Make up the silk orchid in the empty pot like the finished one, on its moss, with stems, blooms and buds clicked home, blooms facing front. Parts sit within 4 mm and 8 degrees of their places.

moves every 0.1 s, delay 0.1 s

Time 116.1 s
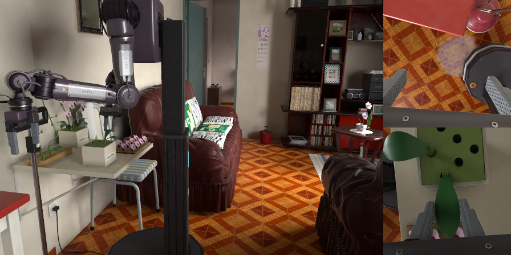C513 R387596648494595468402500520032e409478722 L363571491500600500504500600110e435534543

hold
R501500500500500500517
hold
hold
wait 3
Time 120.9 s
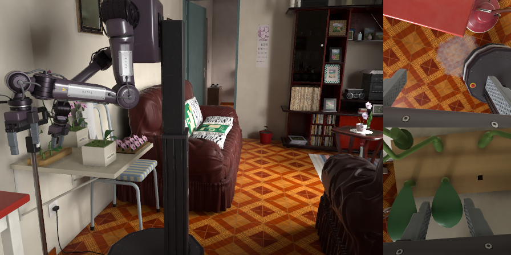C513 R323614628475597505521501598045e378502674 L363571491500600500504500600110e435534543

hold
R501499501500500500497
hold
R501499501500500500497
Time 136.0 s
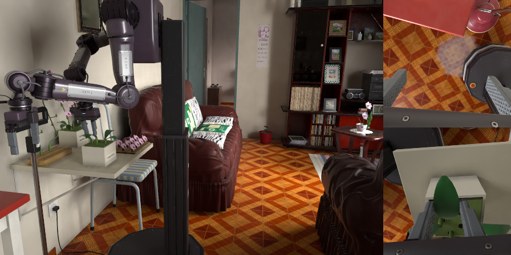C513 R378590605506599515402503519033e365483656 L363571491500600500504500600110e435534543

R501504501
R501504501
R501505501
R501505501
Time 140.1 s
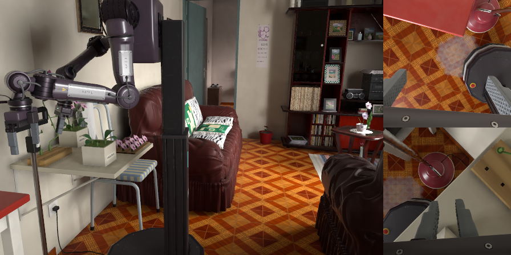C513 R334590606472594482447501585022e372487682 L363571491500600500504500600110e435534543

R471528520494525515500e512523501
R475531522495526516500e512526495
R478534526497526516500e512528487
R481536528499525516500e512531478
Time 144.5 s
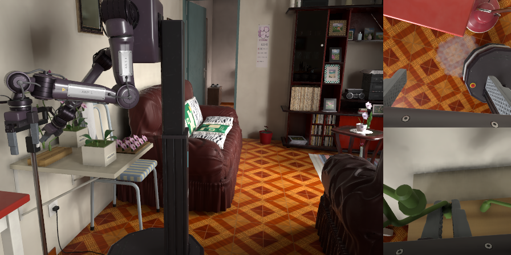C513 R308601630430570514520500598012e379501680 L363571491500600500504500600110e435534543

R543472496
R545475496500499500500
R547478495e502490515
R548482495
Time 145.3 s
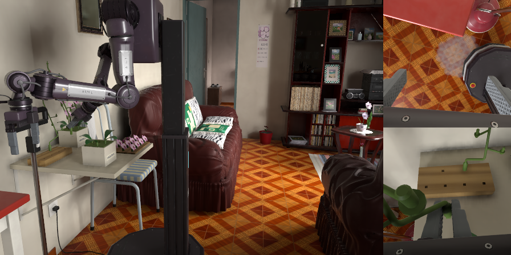C513 R349584626429569513518500598012e379492691 L363571491500600500504500600110e435534543

R551498495500499500500
R550506495
R540517497
R529525498
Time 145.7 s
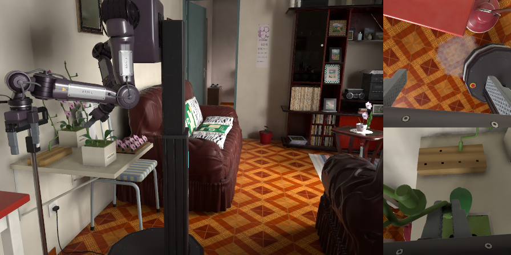C513 R370587624429569512517500599012e375494680 L363571491500600500504500600110e435534543

R516525500
R506520501
R502511501
hold
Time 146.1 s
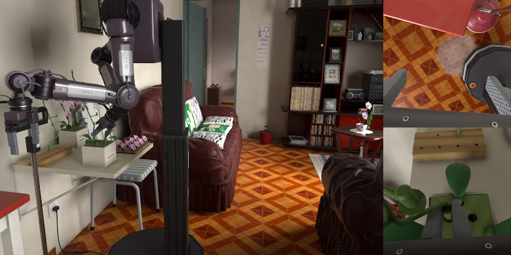C513 R374595624429569513517500598012e376499675 L363571491500600500504500600110e435534543

hold
hold
R501500500
R502501500501502501500
R502502499501503501500
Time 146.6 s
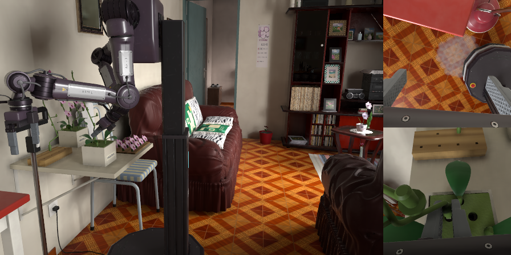C513 R374596623429569514518499598012e377500675 L363571491500600500504500600110e435534543

R501503499
R501503498
R500503498
hold
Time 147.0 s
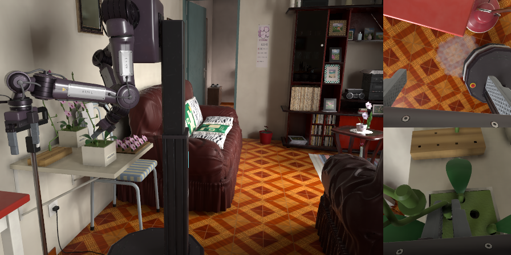C513 R374597622429569515520499598012e378502674 L363571491500600500504500600110e435534543

hold
hold
R502500503
R502500504
R501500503
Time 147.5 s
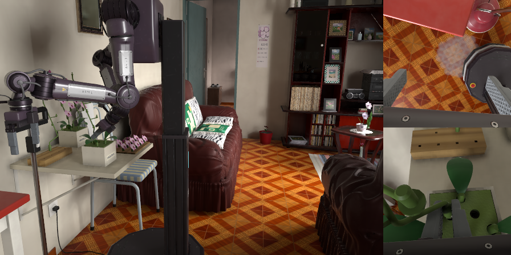C513 R374598623429569515520499598012e378502674 L363571491500600500504500600110e435534543

R501501501
R501503501
R501504500
R501504500
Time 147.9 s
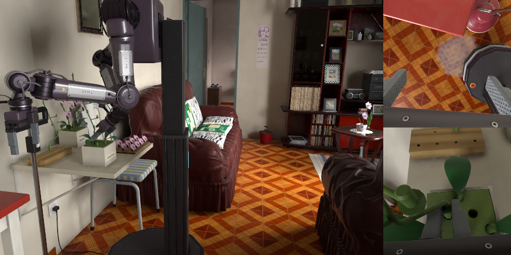C513 R374599623429569515520499598012e378503673 L363571491500600500504500600110e435534543

R501504501
R501504501
R501504500
R501504500
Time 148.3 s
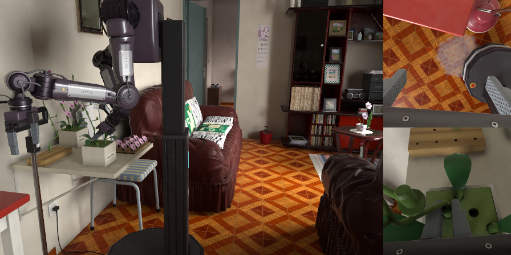C513 R374601623429569515520499598012e379504673 L363571491500600500504500600110e435534543

R501504501
R501503501
R501502500
hold
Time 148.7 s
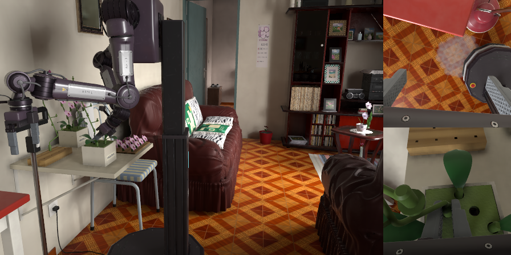C513 R374602623429569515520499598012e379504672 L363571491500600500504500600110e435534543

hold
hold
R501504501
R500508501500500499500
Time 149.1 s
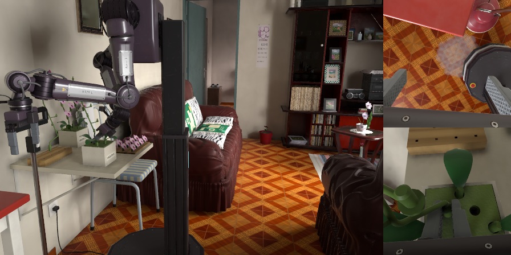C513 R374603623429569515520499598012e380505672 L363571491500600500504500600110e435534543

R500509501500500498500
R499512501
R499516501499499497500
R498518501
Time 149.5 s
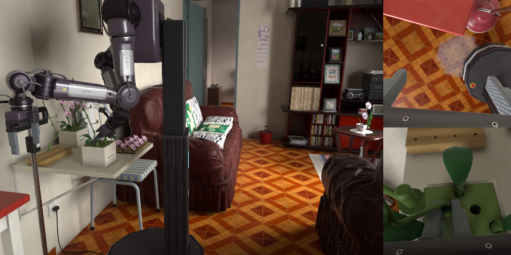C513 R374604623429569516521499598012e380505672 L364571491500600500504500600110e435534543

R498519501
R499517501
R498501500500500500500 L498501501
L498500501
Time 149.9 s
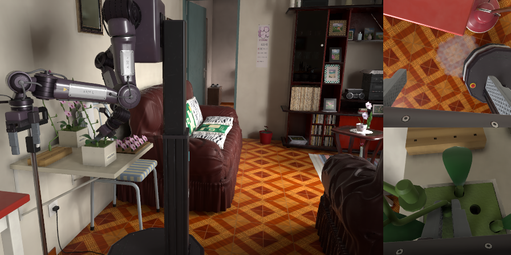C513 R374604623428568516521499598012e380506672 L363572491500600500504500600110e435534543

R498501500
hold
hold
R501500500
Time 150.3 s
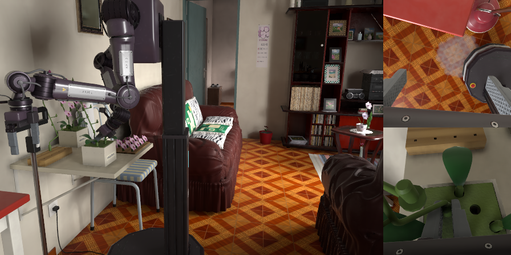C513 R374604623428568516521499598012e380506672 L363571491500600500504500600110e435534543

hold
hold
hold
R501499500
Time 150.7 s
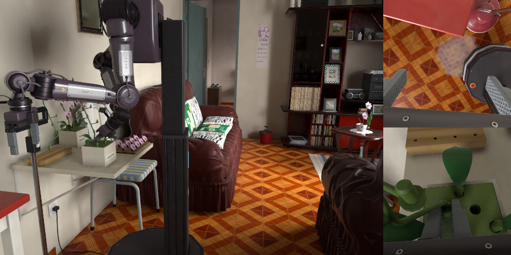C513 R374604623428568516521499598012e380506671 L363572491500600500504500600110e435534543

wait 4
R501499500500500500510
R501499500500500500508
hold
hold
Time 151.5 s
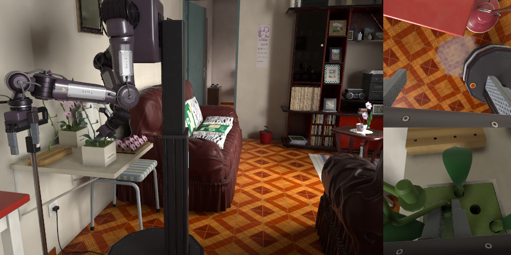C513 R374604623428568516521499598021e380505671 L363572491500600500504500600110e435534543

hold
hold
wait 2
R501500501
hold
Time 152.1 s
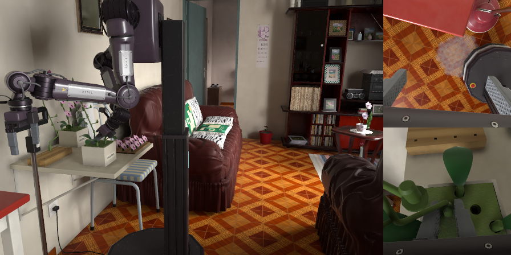C513 R374604623429568516521499598020e380506671 L363572491500600500504500600110e435534543

R501501502
hold
hold
hold
R506494499
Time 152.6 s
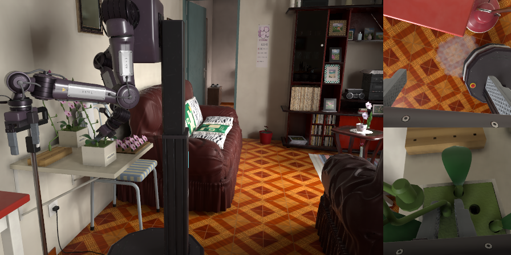C513 R374604623429568516521499598020e380506672 L363572491500600500504500600110e435534543

R511489498
R514486498500500499500
R515485498500499499500
R515486498500498497500
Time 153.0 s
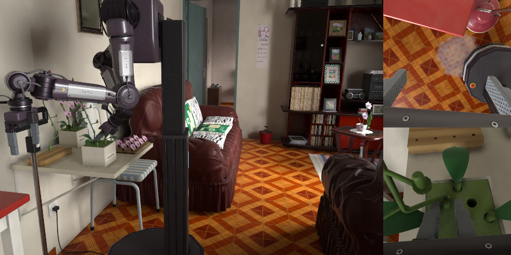C513 R379598622429569516520499598020e379504671 L363572491500600500504500600110e435534543

R514488498500497494500
R513489500500495490500
R514489502501494487500
R513489505501493486500
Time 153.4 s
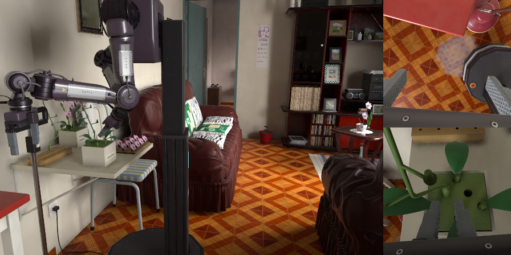C513 R385593622439579512513496599020e381502681 L363572491500600500504500600110e435534543

R511490506500492485503
R506491507500492486500
R503493509500493487500
R500495508500494488500
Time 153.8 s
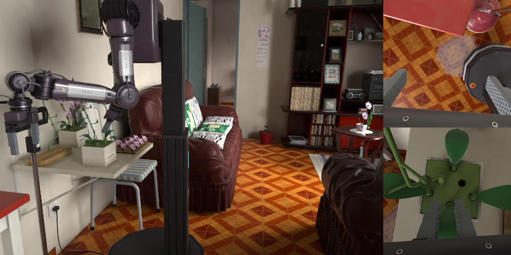C513 R388589625457590506500494600023e398503702 L363572491500600500504500600110e435534543

R498498510500495490500e557512524
R496498509500495492500e547512511
R494498508500496493500
R493500511500496492500
